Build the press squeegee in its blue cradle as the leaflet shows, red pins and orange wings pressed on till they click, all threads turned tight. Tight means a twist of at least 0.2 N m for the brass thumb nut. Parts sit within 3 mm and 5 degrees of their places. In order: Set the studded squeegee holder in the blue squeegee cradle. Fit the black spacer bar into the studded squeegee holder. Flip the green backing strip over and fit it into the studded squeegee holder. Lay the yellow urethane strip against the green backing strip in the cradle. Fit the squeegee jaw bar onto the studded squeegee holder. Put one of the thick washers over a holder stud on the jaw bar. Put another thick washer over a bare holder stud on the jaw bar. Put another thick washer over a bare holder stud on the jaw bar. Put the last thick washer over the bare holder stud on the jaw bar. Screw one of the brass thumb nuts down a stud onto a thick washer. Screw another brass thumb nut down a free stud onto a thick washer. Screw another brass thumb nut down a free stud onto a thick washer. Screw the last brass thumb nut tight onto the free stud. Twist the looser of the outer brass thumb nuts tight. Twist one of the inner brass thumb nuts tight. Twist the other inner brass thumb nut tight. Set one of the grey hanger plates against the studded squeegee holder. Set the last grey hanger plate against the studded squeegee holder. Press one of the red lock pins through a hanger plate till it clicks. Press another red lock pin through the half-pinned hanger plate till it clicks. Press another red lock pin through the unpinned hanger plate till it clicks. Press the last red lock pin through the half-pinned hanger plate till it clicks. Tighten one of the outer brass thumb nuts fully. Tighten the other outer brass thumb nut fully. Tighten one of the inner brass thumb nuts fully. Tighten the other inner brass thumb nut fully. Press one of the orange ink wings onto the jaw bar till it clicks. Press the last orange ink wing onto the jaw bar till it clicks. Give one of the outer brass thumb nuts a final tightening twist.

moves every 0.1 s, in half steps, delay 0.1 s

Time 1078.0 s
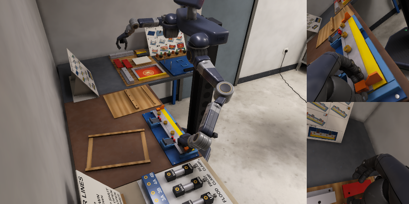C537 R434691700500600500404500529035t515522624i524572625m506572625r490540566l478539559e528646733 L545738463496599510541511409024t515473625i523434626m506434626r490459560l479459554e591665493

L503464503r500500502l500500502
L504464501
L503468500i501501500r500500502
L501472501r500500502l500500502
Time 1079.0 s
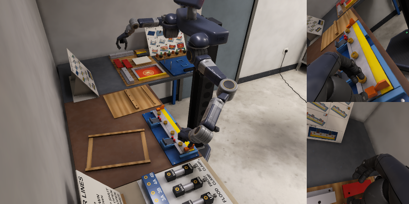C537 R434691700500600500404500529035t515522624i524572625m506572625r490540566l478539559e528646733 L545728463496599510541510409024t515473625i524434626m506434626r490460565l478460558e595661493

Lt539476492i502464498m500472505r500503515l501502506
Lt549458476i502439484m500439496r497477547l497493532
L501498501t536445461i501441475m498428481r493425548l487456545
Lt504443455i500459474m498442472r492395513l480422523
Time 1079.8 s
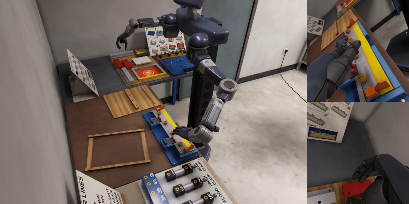C537 R434691700500600500404500529035t515522624i524572625m506572625r490540566l478539559e528646733 L545728463496599510541510409029t561398574i526359599m505348604r482360602l459383591e595661493

Lt487529515i491570527m500588504r504572509l506536513
Lt474540508i495580515m502592466r506593474l515571496
Lt467542495i499553502m503560449r506568452l517569467
Lt474531492i500522497r503527456l506541460
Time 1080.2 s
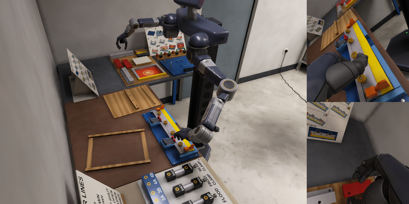C537 R434691700500600500404500529035t515522624i524572625m506572625r490540566l478539559e528646733 L545728463496599510541510409000t548424589i517425629m504437612r487433613l471421603e595661493

Lt485518496i500505499
Lt493505498i500504499r500501493l504500493
L501502501t497502498m500500499r500500496l502500495e499496499
L500514500l501499496e494500497
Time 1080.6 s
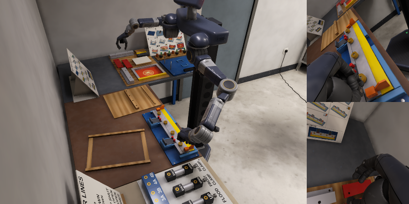C537 R434691700500600500404500529035t515522624i524572625m506572625r490540566l478539559e528646733 L545728463496599510541510409000t523455582i517449626m506457575r490460569l477462564e595661493

L500526500e490510499
L500530500e487514499
L500528500
L501520499
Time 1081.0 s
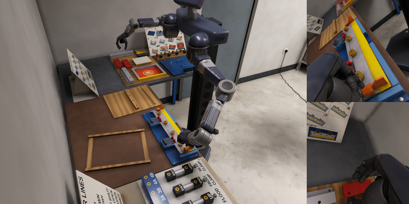C537 R434691700500600500404500529035t515522624i524572625m506572625r490540566l478539559e528646733 L545733463496599510541511409000t521456580i517452625m506457575r490460566l478461560e593663492

L501514499
L504512498
L504516498
L504520496
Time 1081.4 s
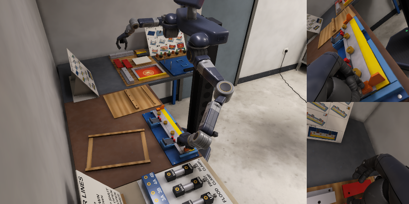C537 R434691700500600500404500529035t515522624i524572625m506572625r490540566l478539559e528646733 L545736463496599510541511409000t521456580i517452625m506457575r490460566l478461560e591664492

L505524494
hold
L504524496
hold
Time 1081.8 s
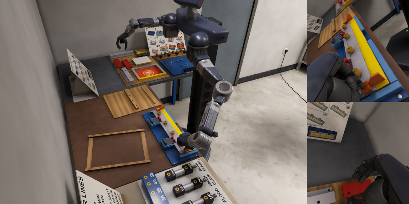C537 R434692701500600500404500529035t515522624i524572625m506572625r490540566l478539559e528646733 L545736463496599510540511409000t521456580i517453624m506457575r490460566l478461560e590665492

hold
L504502496i500499500
L504478496
L504448496i500499500e523470499
L504424501i500501500e525460499
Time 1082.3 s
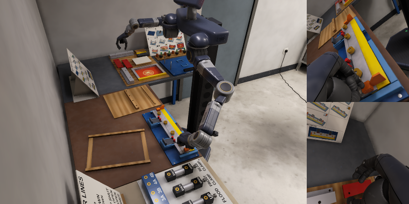C537 R434691700500600500404500528035t515522624i524572625m506572625r490540566l478539559e528646733 L545733462496599510541511409000t521456580i517452624m506457575r490460566l478461560e591664492

L503414506i500500501e523460499
L502418504i500501500e516462498
L501436501e510470498
L500454500e507480501
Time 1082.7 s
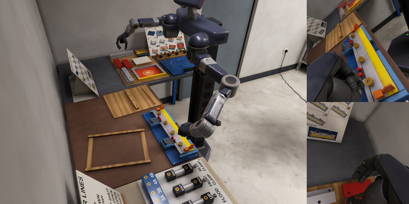C537 R434691700500600500404500529035t515522624i524572625m506572625r490540566l478539559e528646733 L545715462496599509541510409000t521456580i517453624m506457575r490460566l478461560e596655492

L501476499e503490500
hold
hold
hold
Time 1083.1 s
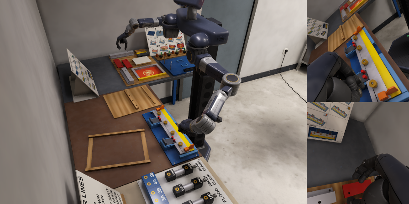C537 R434691700500600500404500529035t515522624i524572625m506572625r490540566l478539559e528646733 L545711462496599510541510409000t521456580i517453624m506457575r490460566l478461560e597652492

Li500499500
Lt500500508i499491503m499500504
Lt498508529i498473505m499497520
Lt495532543i500454503m498477542
Lt495550534i505456499m500445544l501500500
Lt497545515i505467496m501447529
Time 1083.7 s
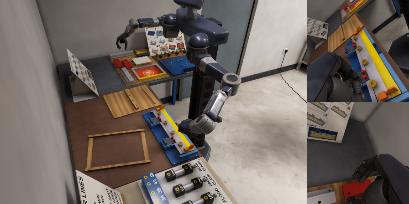C537 R434691700500600500404500529035t515522624i524572625m506572625r490540566l478539559e528646733 L545711462496599510541510409008t519464609i516429629m505453597r490460566l478461560e597652492

Lt499528500i506483496m502464508
Lt499512498i504489497m501483500
Lm500491500
hold
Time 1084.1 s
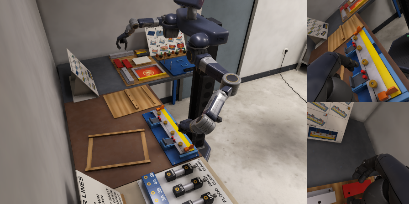C537 R434691700500600500404500529035t515522624i524572625m506572625r490540566l478539559e528646733 L545711462496599510541510409096t515510624i523398626m506399625r490460566l479461560e597652492

Lt500501500m500498500
hold
L499502504
L495508509500500497500
L488514516500498492500e494520500
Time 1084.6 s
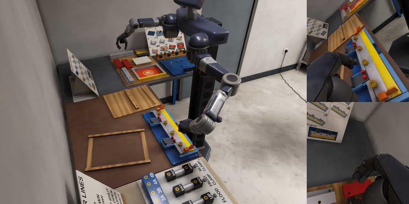C537 R434691700500600500404500529035t515522624i524572625m506572625r490540566l478539559e528646733 L545711462496599510541510409096t515513623i524394624m506394625r490460566l479461560e597653492

L478522523500496489500e492536503
L470528529498494487500e490548507
L464532532494492486500e488556510
L457534534492488485500e483564515
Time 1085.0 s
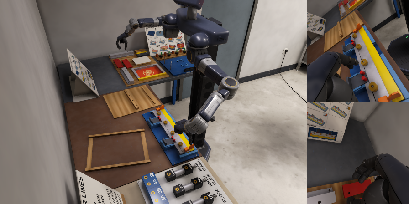C537 R434691700500600500404500529035t515522624i524572625m506572625r490540566l478539559e528646733 L540716467504599509544507410096t515512623i524394624m506394625r490460566l479461560e595660492

L452532537490484485500e481570520
L444528536484476485500e478576526
L443522531481468488500e476580535
L443514526480458492500e472582542
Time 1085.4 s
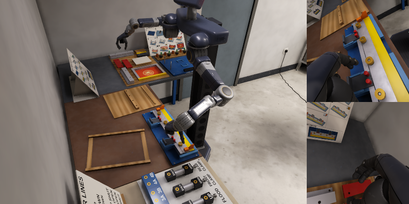C537 R434691700500600500404500529035t515522624i524572625m506572625r490540566l478539559e528646733 L530724474515599502555493417096t515512623i524394624m506394625r490460566l479461560e591675497

L444506519477448495500e469582550
L451500511477438501500e468580558
L462492503479428505500e468576566
L476486496483420506500e467570570
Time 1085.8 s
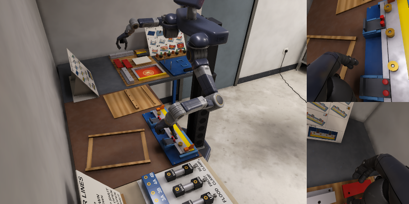C537 R434691700500600500404500529035t515522624i524572625m506572625r490540566l478539559e528646733 L517725477520598493582480446096t515512623i524394624m506394625r490460566l479461560e584693507

L490482490486412509500e465562575
L507482484489408512500e468554577
L523482481492408514500e468546577
L542482482495410514500e471540574
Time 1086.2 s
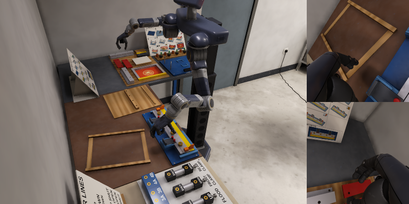C537 R434691700500600500404500529035t515522624i524572625m506572625r490540566l478539559e528646733 L514722475517598495598484510096t515512623i524394624m506394625r490460566l479461560e577707524

L553484484498414514500e474530572
L560488488496420513500e478522567
L562492492496428510500e482518560
L562494495497438509500e485512551
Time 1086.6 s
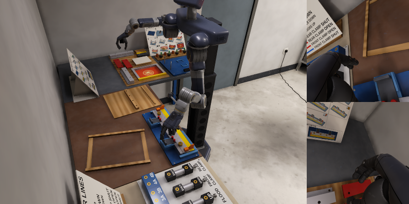C537 R434691700500600500404500529035t515522624i524572625m506572625r490540566l478539559e528646733 L524718472507600500573495569096t515512623i524394624m506394625r490460566l479461560e571714540

L555496500499450507500e489508541
L545496501499462504500e490504531
L533498500499474501500
L518498501499486501500
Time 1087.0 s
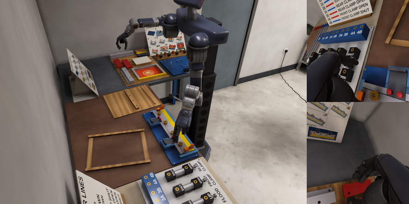C537 R434691700500600500404500529035t515522624i524572625m506572625r490540566l478539559e528646733 L536717472500600500540500592096t515512623i524394624m506394625r490460566l479461560e568716550

hold
L503500500
hold
hold
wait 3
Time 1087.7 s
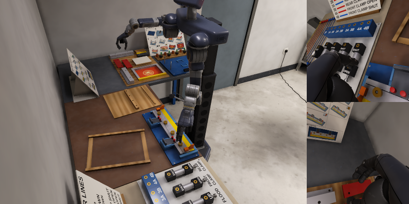C537 R434691700500600500404500529035t515522624i524572625m506572625r490540566l478539559e528646733 L538717472500600500534500594096t515512623i524394624m506394625r490460566l479461560e568716551

L504500498
hold
hold
L501516501t500496501i500502501m500502500
L501534501t500488502i500510501m500510500
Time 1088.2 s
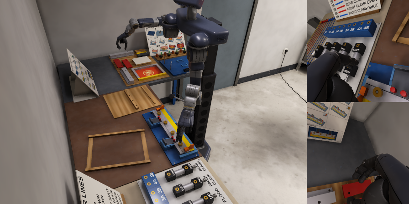C537 R434691700500600500404500529035t515522624i524572625m506572625r490540566l478539559e528646733 L538717472500600500534500594096t515512623i524394624m506394625r490460566l479461560e568716551

L501552501t500486501i500511501m500512500
L501564501t500488501i500512500m500512500
L501558501i500511500m500512500
L503544500i500511500m500512500
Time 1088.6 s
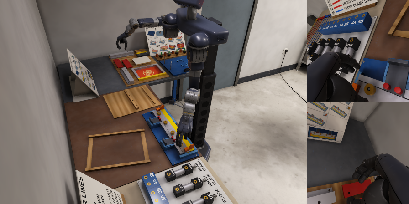C537 R434691700500600500404500529035t515522624i524572625m506572625r490540566l478539559e528646733 L538728472500600500534500594078t515499626i524406626m506405625r490460566l479461560e566716560

L503524500500500500500t500499498i500511500m500512500
Lt500493499i500511500m500512500
Lt500491500i500512500m500512500
Lt500490500i500505500m500505500
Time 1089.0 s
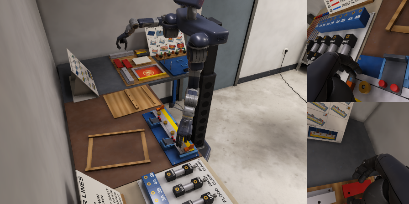C537 R434691700500600500404500529035t515522624i524572625m506572625r490540566l478539559e528646733 L538734473500600500534500594055t515492625i524422626m506422626r490460566l479461560e565716564

Lt500489500i500505500m500505500
Lt500490500
Lt500496499i500506499m500505499r500500499
Lt502478495i499513497m500512496r500500497l500500498
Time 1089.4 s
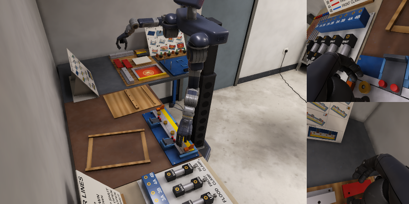C537 R434691700500600500404500529035t515522624i524572625m506572625r490540566l478539559e528646733 L538734473500600500534500594036t515480625i524429626m506429626r490460566l479461560e565716564

Lt500495499i500502499m500502499r500500499l501500500
Lt500501501i500496501m500496501r500500501
Lt499509502l500500501
Li500496501
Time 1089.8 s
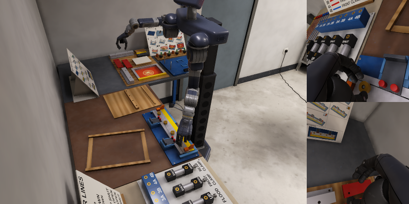C537 R434691700500600500404500529035t515522624i524572625m506572625r490540566l478539559e528646733 L538734473500600500534500594028t515474624i524432625m506431625r490460566l479461559e565716564

hold
L504504498
L504514498
L504522498
L503522497
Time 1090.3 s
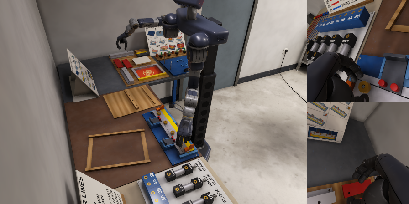C537 R434691700500600500404500529035t515522624i524572625m506572625r490540566l478539559e528646733 L538735473500600500534500594033t515477624i524429625m506429625r490460566l478461560e565716564

L503516497
hold
L503502500501500501500
Lt500496500i500505500m500504500
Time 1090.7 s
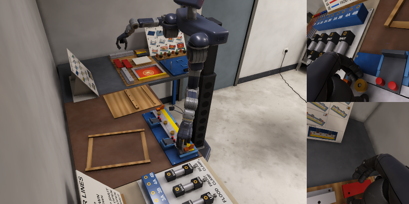C537 R434691700500600500404500529035t515522624i524572625m506572625r490540566l478539559e528646733 L538739472500600500534500594033t515477624i524429625m506429625r490460566l478461560e565716566

Lt500495500m500505500
Li500505500
Lt500496500i500506500m500505500
Lt500496500i500506500m500505500
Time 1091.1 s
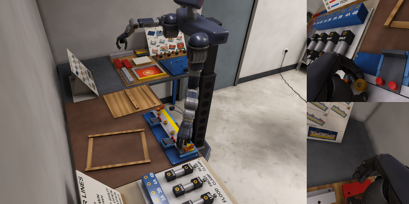C537 R434691700500600500404500529035t515522624i524572625m506572625r490540566l478539559e528646733 L538739472500600501534500594024t515473624i524434626m506433625r490460566l478461560e565716565

Li500501500m500505500
Lt500501500m500505500
Lt501493498i499507498m500503498r500500499
Lt502479493i498514496m500508496r500500497l501500498
Lt503473490i498517495m500511494
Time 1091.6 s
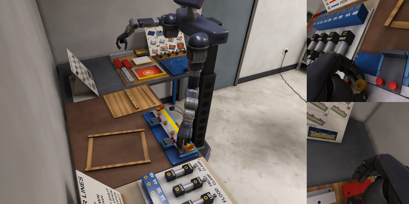C537 R434691700500600500404500529035t515522624i524572625m506572625r490540566l478539559e528646733 L538739472500600501534500594019t515471624i524436626m506438626r490460566l478461560e565716565

L503498500500504500500r500500497l501499497
L503498500500516500500m500511495r500500497
L501498499500530500500t502472488i496517493m499513494r500500497l501500497
L501498499500536500500t502468486i496519492m499514493r500500497l500500498
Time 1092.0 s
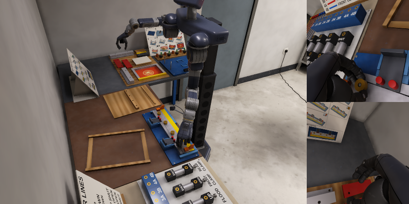C537 R434691700500600500404500529035t515522624i524572625m506572625r490540566l478539559e528646733 L538739472500600501539500592016t516469624i525438626m506439625r490460562l479460557e565716565

L500498500500536500500t501465484i495521492m499515493r500500497l500500498
L501498501499536501500i496521492l500500498
L501498501499538501500m500513494r500499497l500499498
L500498500500538500500t497466484i497523491l500499498
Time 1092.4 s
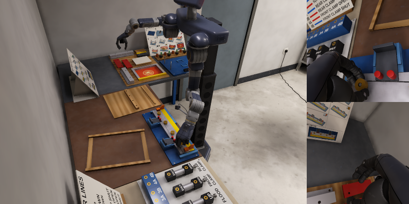C537 R434691700500600500404500529035t515522624i524572625m506572625r490540566l478539559e528646733 L538739472500600500562500578014t520468624i523437626m505441624r490460559l479460554e565716561

L500498500500536500500
L500498503501522501500t494466484r499499499l500499499
L500498503
Lt491466484i495522491m501511494r500499499l500499499
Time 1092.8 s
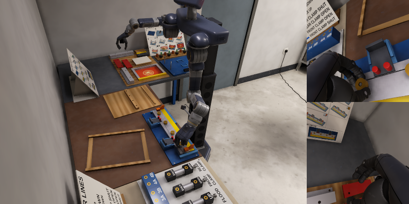C537 R434691700500600500404500529035t515522624i524572625m506572625r490540566l478539559e528646733 L538739472500600500578500562014t523468624i525437626m505442624r490459557l478459552e566716556

L500498503500502500500
hold
L501498501500504500500t491466484r499499499
L503498500500514500500
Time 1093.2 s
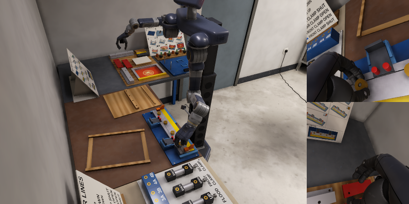C537 R434691700500600500404500529035t515522624i524572625m506572625r490540566l478539559e528646733 L538739472499600500579500562015t522468624i523437626m506440625r490458556l478458551e566716556

L503498500500526500500t490466483
L503498500500532500500
L501498501500534500500
L500498503500532500500t499468485i498524490r500499500
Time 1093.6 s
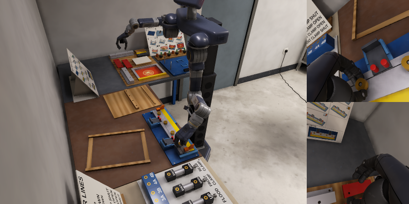C537 R434691700500600500404500529035t515522624i524572625m506572625r490540566l478539559e528646733 L538739472500600500587500549014t513467623i523436626m507441624r489458555l478458551e567716552

L502498507503528500500t509475490i497527489m499512495e516496474
L507498510501518499500t513487495i497521492m498513494
Lt513487494
Lt512486493i497520492m498516492
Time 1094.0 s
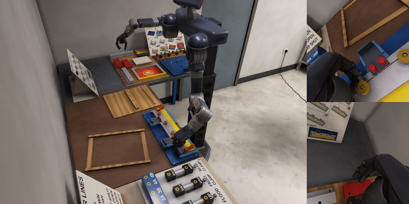C537 R434691700500600500404500529035t515522624i524572625m506572625r490540566l478539559e528646733 L537739471500600500595500531000t506447616i523443625m507443624r490457556l478458551e570715546

Lt512485493i496521491m499518491
L510500510i495522491
L507500507t511485493m495519491
L504500501t513484492m500520490
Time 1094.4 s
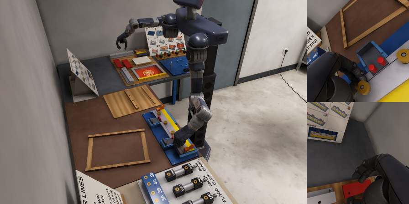C537 R434691700500600500404500529035t515522624i524572625m506572625r490540566l478539559e528646733 L537738471499600499595501530000t505446616i528445625m505442625r490457556l478458551e570715546

L504500498500500500500i491517492
L507496498t512483491i491517493m497521489
L507492498i492518492
L510488495
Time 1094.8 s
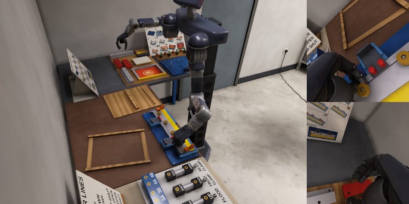C537 R434691700500600500404500529035t515522624i524572625m506572625r490540566l478539559e528646733 L536738471499600500596501529000t506446617i522446625m507442626r490457556l478458551e570715546

L514486494t511492496i501512494m500514492r500501502l500501501
L513486495t509513504i500494499m501499497r500501504l501501502
L511488497t507529507i501480502m501488499r500502508l501502507
L507488496t505531506i502480501m500486499r500501505l501502504
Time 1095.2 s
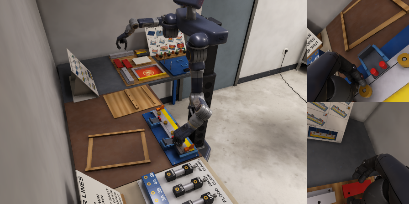C537 R434691700500600500404500529035t515522624i524572625m506572625r490540566l478539559e528646733 L536736471499600500596501529000t508447617i523451624m506442626r490458557l478459551e570715545

Lt502522504i500484501l500501503
Lr500500502l500500502
hold
Lt500501500r500500502
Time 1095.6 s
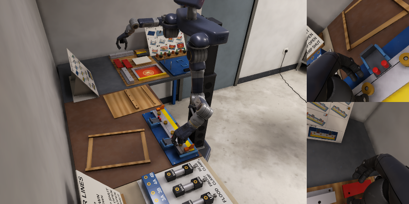C537 R434691700500600500404500528035t515522624i524572625m506572625r490540566l478539559e528646733 L537734471500600499595501530034t515478624i524428625m506428625r490459563l478461557e571715544

L504494498r500500502l500500501
L504476493500502500500
L504458481500506500500r500501501l501500501
L505442466501510499500
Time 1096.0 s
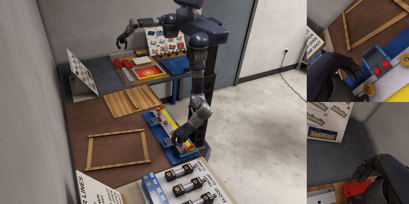C537 R434691700500600500404500529035t515522624i524572625m506572625r490540566l478539559e528646733 L537732470500600499596501529036t515478624i523428625m506428625r490459565l478460559e571714542

L504436455501514499500
L504438446501516501500
L504450449501514501500
L504470460500512500500
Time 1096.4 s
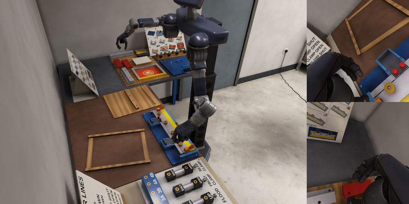C537 R434691700500600500404500529035t515522624i524572625m506572625r490540566l478539559e528646733 L537719461500600500598500520036t515478624i523428625m506428625r490460566l479460559e574708525

L505488474500508500500
hold
L501498499
hold
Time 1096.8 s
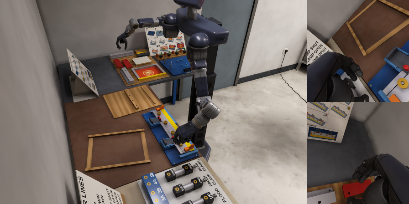C537 R434691700500600500404500529035t515522624i524572625m506572625r490540566l478539559e528646733 L538715455500600501599500514036t515478624i523428625m506428625r490460566l479460559e575703517

hold
hold
hold
hold
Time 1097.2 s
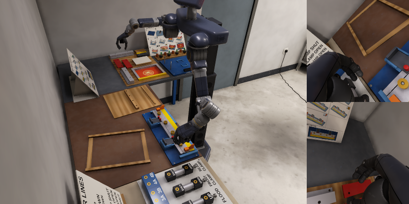C537 R434691700500600500404500529035t515522624i524572625m506572625r490540566l478539559e528646733 L538715455500600501599500514036t515478624i523428625m506428625r490460566l479460559e575703518

hold
hold
hold
hold
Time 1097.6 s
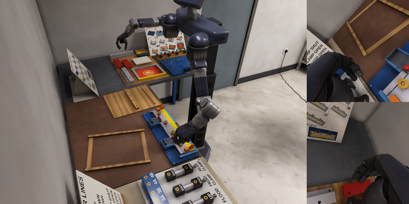C537 R434691700500600500404500529035t515522624i524572625m506572625r490540566l478539559e528646733 L538715455500600501599500514036t515478624i523428625m506428625r490460566l479460559e575703518

done
